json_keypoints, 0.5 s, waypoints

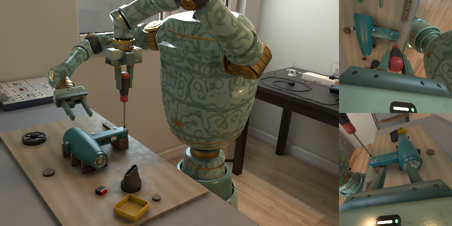R 473 -158 120, 0 91 -42, 100 1 1, 56. L 366 -39 244, 1 1 -100, -100 3 -1, 29. Base. Camera 926 902 586, -58 -72 -37, -79 61 4
{"right": {"points": [472.8, -266.2, 170.7, 434.9, -157.8, 119.4, 510.4, -157.2, 120.3]}, "left": {"points": [365.1, -40.1, 363.7, 342.0, -38.2, 243.4, 390.9, -39.7, 244.0]}, "base": [0.0, 0.0, 0.000]}

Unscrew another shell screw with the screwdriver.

{"right": {"points": [473.2, -266.5, 170.5, 435.3, -158.1, 119.2, 510.8, -157.6, 120.1]}, "left": {"points": [365.2, -39.6, 360.3, 361.8, -49.8, 240.3, 370.0, -30.3, 240.3]}}
